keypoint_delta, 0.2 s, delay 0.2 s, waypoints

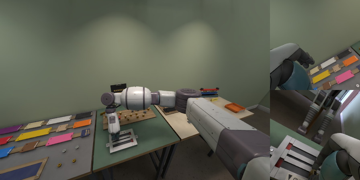R -122 550 379, -2 100 10, 18 10 -98, 4, tips 21 40 153, 24 75 155, 9 55 88. L -508 119 182, 0 100 0, 35 0 -94, 119, tips 22 14 152, 30 -130 154, 6 -130 154. Camera 597, 0 48 88, 100 0 0

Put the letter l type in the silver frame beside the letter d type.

R498502506505503485503500494t500503499i500497499m500500500 L501500500500500502500500501
